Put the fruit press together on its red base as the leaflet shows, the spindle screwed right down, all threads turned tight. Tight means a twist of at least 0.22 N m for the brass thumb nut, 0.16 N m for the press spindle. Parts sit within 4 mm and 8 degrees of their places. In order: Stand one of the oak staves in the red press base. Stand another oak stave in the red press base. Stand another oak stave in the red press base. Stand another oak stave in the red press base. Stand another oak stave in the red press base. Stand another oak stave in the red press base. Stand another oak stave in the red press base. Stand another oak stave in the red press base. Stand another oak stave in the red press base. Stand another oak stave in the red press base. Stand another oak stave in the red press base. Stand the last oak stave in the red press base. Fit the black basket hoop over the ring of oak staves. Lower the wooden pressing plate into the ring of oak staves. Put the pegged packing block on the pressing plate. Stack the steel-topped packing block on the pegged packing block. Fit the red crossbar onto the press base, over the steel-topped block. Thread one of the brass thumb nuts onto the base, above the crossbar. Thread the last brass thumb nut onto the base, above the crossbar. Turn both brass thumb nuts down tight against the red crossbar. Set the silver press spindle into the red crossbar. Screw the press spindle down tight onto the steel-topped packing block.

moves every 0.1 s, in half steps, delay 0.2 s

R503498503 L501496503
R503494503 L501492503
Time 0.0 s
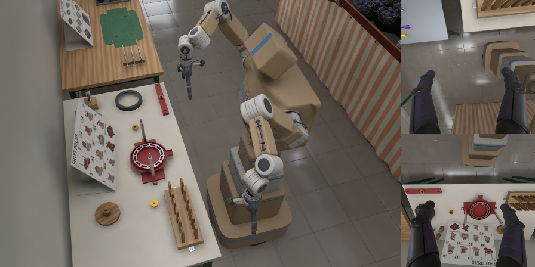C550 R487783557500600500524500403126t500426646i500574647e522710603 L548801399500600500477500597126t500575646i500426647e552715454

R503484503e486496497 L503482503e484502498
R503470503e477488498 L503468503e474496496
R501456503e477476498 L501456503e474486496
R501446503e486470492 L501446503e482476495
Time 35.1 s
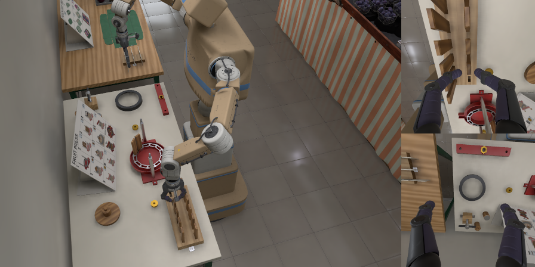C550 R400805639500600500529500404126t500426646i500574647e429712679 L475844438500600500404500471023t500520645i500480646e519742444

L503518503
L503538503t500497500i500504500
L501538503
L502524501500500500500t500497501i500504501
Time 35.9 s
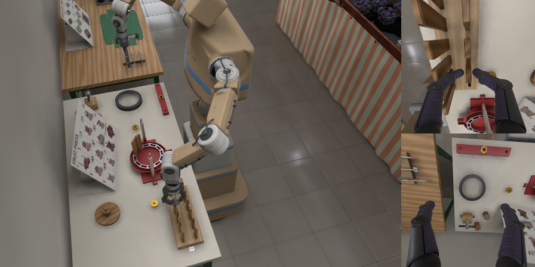C550 R400805639500600500529500404126t500426646i500574647e429712679 L474852439500600500404500472015t500516646i500485647e515746445

L502500501t500496500i500505500
L501498503t500498499i500505498
L501484503t500493497i500512494
L502464501t500488494i500519490
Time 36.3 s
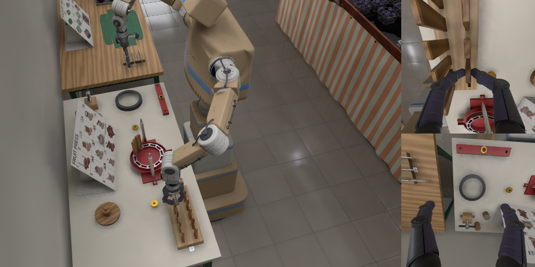C550 R400805639500600500529500404126t500426646i500574647e429712679 L474852439500600500404500471007t500513646i500489647e515746445

L504442501
L497430507t500487494i500518491
L474446529e478474502
Re497508501 L449472555
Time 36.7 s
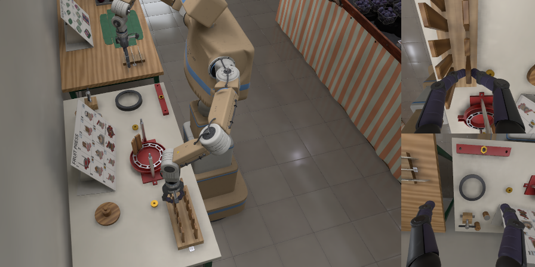C550 R400805639500600500529500404126t500426646i500574647e429712679 L474846439500600500404500472005t500512645i500491646e518743444

L432486572
L426488577
L424486580
L424486580
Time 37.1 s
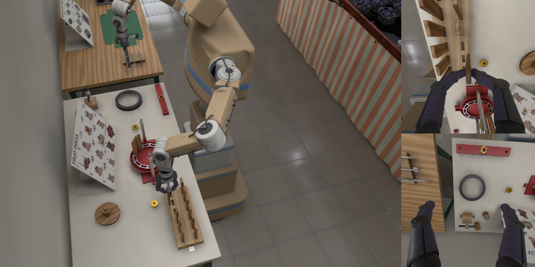C550 R400805639500600500529500404126t500426646i500574647e429713680 L467839446500600500404500471005t500512645i500491646e511740445

L428488577
L424486580
L425486579
L427486579
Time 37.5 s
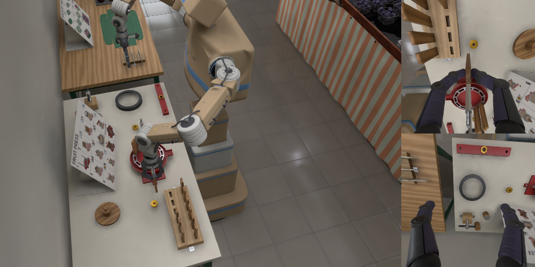C550 R400805639500600500529500404126t500426646i500574647e429713680 L451837462500600500404500471005t500512645i500491646e494740453

L428488582
L434486584
L442486589
L453486596
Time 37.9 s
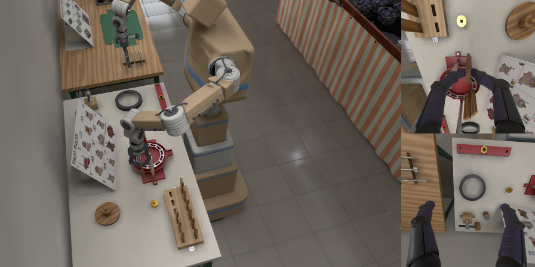C550 R400805639500600500529500404126t500426646i500574647e429713680 L433835480501600500404500471005t500512645i500491646e478741466

L465488602e454494583
L475492600e461490581
L482510581e470502574
L491530557
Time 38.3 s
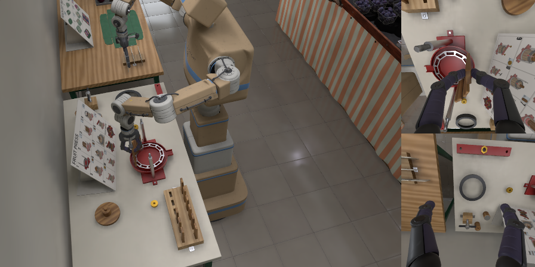C550 R400805640500600500529500404126t500426646i500574647e429713680 L422833497501600500404500471005t500512645i500491646e467741482

L499536525
L502532507
L503518499
hold
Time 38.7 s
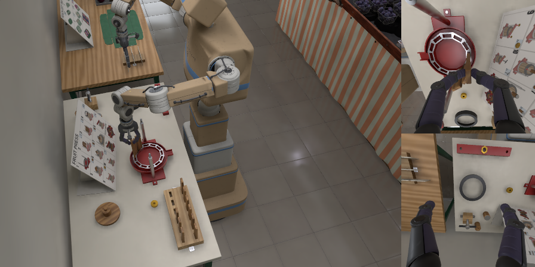C550 R400806640500600500529500404126t500426646i500574647e429713680 L418837513501600499404500471005t500512645i500491646e463743493

hold
hold
L505498498
hold
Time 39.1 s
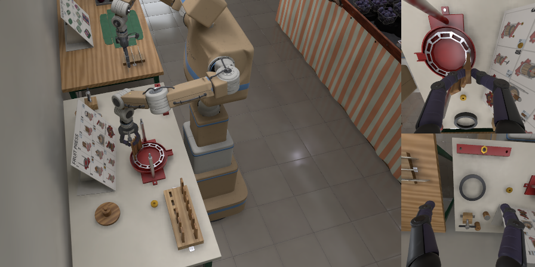C550 R400805640500600500529500404126t500426646i500574647e429713680 L418840513500600500404500472005t500512645i500491646e463745494

L508498495
L508498495
L506498496
hold
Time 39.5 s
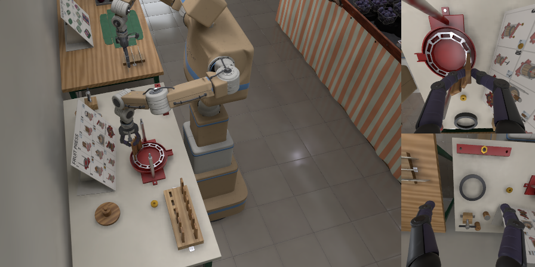C550 R400806640500600500529500404126t500426646i500574647e429713680 L419840512500600500404500471005t500512645i500491646e463745494

hold
L504498500
L502500501501500498500
L502506501
L504510500
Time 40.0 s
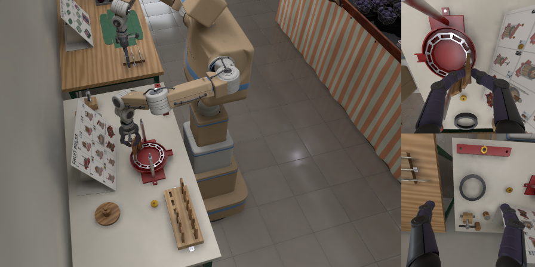C550 R400806640500600500529500404126t500426646i500574647e429713680 L419840512500600500404500471005t500512645i500491646e463745493

L504512500
L504510500
L504504500
hold
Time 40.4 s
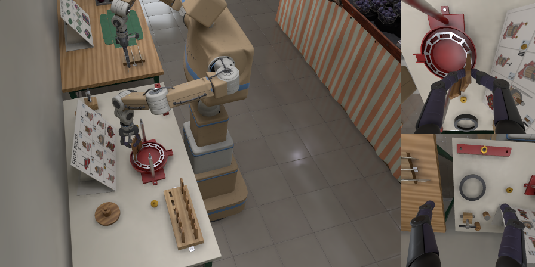C550 R400806640500600500529500404126t500426646i500574647e429713680 L418843512501600500404501472005t500512645i500491646e463747495

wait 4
L504496500
hold
hold
L504506500
L504514500
L505514498
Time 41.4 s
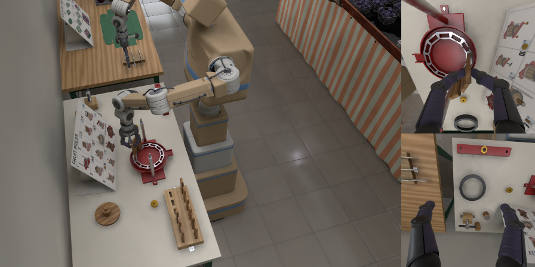C550 R400806640500600500529500404126t500426646i500574647e429713680 L418844513501600500404501471005t500512645i500491646e463747496

L503508497t500490496i500514494
Lt500497499i500505498
L504496500t500501500i500499500
L504492500t500503500i500497500
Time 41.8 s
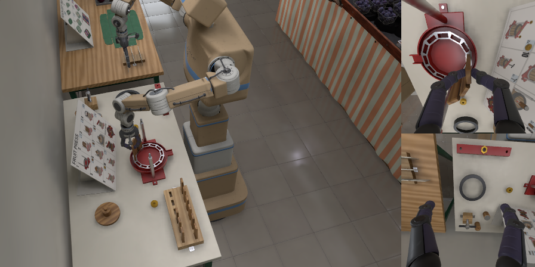C550 R400806640500600500529500404126t500426646i500574647e429713680 L418847512501600500404501471005t500512645i500490646e463749497

L505486498t500505500i500495500
L505472498t500509500i500490500
L506458496t500505500i500492500
L510446480i500495500
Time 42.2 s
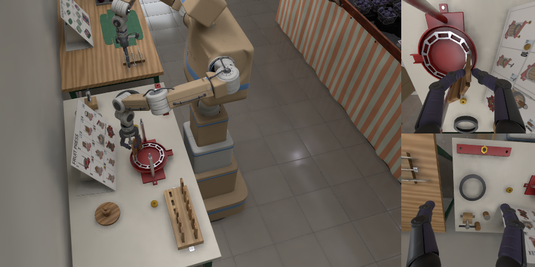C550 R400806640500600500529500404126t500426646i500574647e429713680 L418846513501600500404501472011t500515646i500487647e463749497

L514442458i500499500
L521462427
L527488406502500501500
L536500394
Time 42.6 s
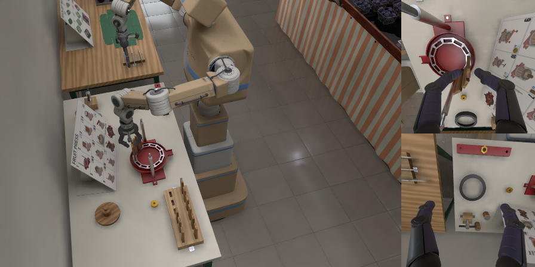C550 R400806640500600500529500404126t500426646i500574647e429713680 L420835507501600500404500472024t500520646i500480647e464742490

L544502395
L555502401
L563504406
L571504409
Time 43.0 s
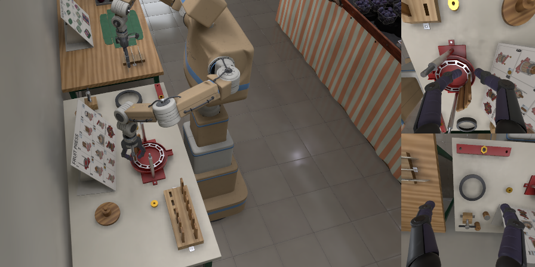C550 R400805639500600500529500404126t500426646i500574647e429713680 L427835486500600501404500471024t500520646i500480647e472740474

L575502415
L576502420e563492447
L576502420e565490454
L576502420
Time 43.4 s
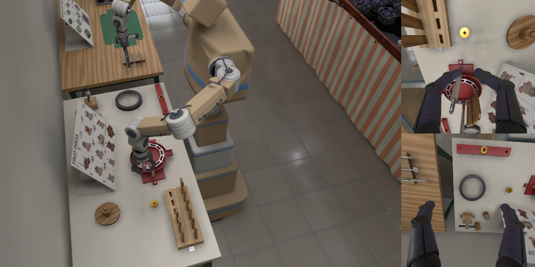C550 R400805639500600500529500404126t500426646i500574647e429713680 L442836467500600501404500472024t500520646i500480647e486739459

L577502416
L574502419
L576504420
L576502420
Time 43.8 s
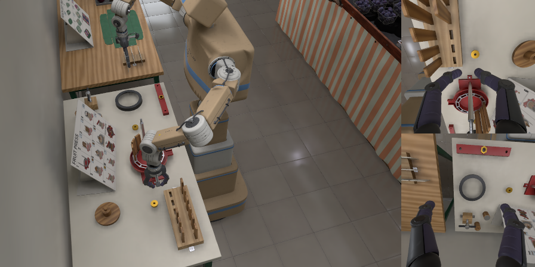C550 R400805639500600500529500404126t500426646i500574647e429713680 L457837450500600501404500471024t500520646i500480647e501738449

L575502421
L565506431
L554512443
L534520468
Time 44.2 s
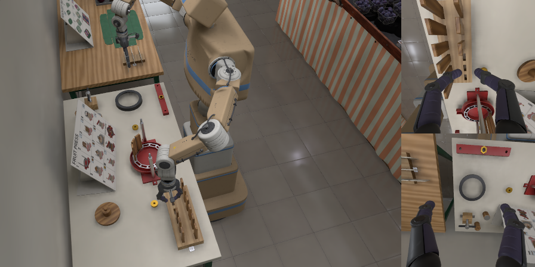C550 R400805639500600500529500404126t500426646i500574647e429713680 L471838435500600501404500472024t500520646i500480647e515738444

L515526489
L502516501
hold
hold
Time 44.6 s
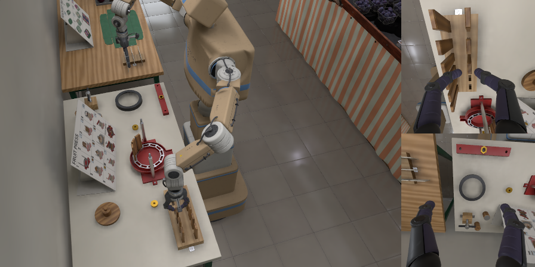C550 R400805639500600500529500404126t500426646i500574647e429713680 L478844427501600501404501472024t500520646i500480647e519740443

hold
hold
L501498503
L500510504
L500530504
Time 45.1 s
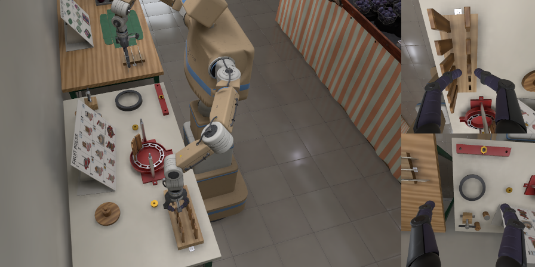C550 R400805639500600500529500404126t500426646i500574647e429713680 L478844427500600501404500471024t500520646i500480647e519741443

L499538504497500501500t500496500i500505500
L499530502
L501518503t500496500i500505500
L503506503t500496500i500505500
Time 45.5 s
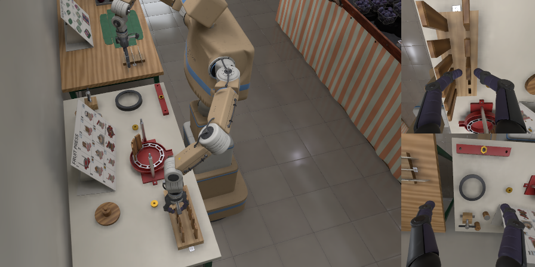C550 R400805639500600500529500404126t500426646i500574647e429713680 L478850427500600500404500472020t500518646i500482647e516743444

L503500503t500496500i500505500
L501498503t500496500i500505500
L501500503t500496500i500505500
Lt500499500i500503499
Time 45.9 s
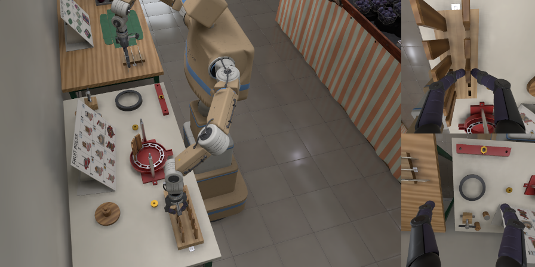C550 R400805639500600500529500404126t500426646i500574647e429713680 L478852427500600500404500471009t500513646i500488647e516745445

L501490503t500494497i500511495
L501474503t500490495i500517491
L502454501t500488494i500519491
L504434501t500488494
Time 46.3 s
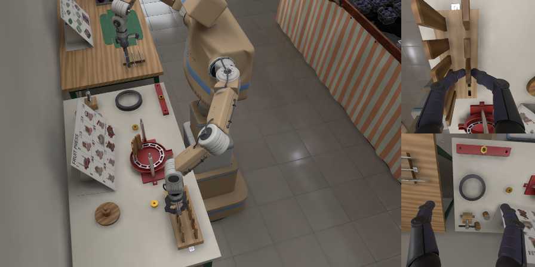C550 R400805639500600500529500404126t500426646i500574647e429713680 L478851427500600500404500471006t500512646i500490647e516745445

L488436519500498500500t500488495
L461458545500492500500
L440480567501486498500
L432488579501484498500
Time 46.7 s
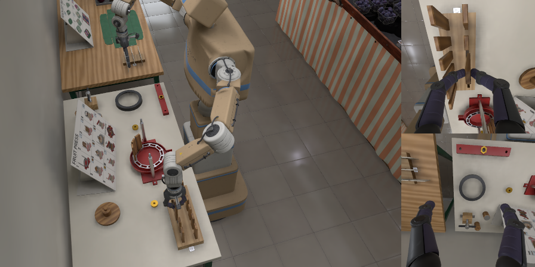C550 R400805639500600500529500404126t500426646i500574647e429713680 L476840429499600499405499470005t500511645i500490646e520740443

L427488586500484500500
L424486587500482500500
L427486586502482501500
L430486583502484501500e421496538
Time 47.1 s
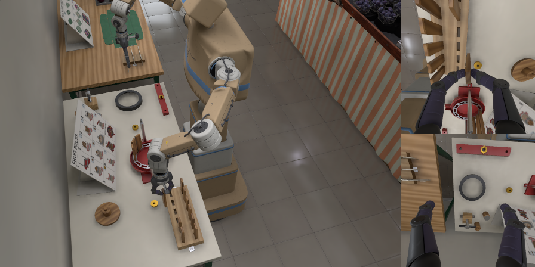C550 R400805639500600500529500404126t500426646i500574647e429713680 L463838443500600499408500461005t500511645i500490646e509740446

L428486582500484500500
L426486581500482500500
L430488583500482500500
L432486588501482503500
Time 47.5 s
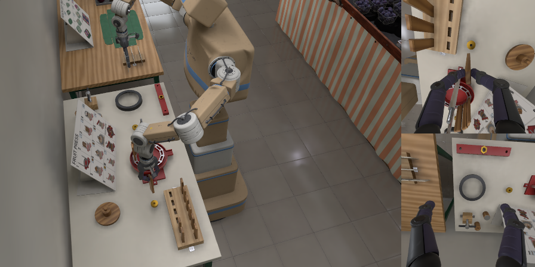C550 R400805639500600500529500404126t500426646i500574647e429713680 L445836462500600500414500448005t500511645i500490646e493739454

L442486591499482502500
L450486599500482500500
L459488602500484500500
L472488603500484500500e452496570
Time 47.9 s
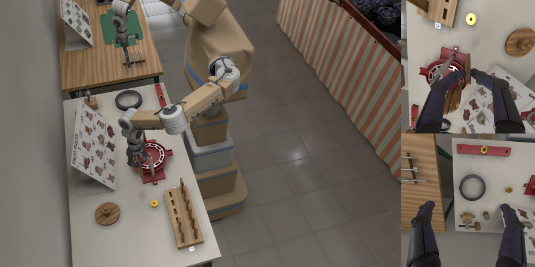C550 R400805639500600500529500404126t500426646i500574647e429713680 L431834481500600500422500437005t500511645i500490646e479740465

L481498595499484502500e455492567
L488518570501488503500e467504554
L494534543502494501500
L500538517
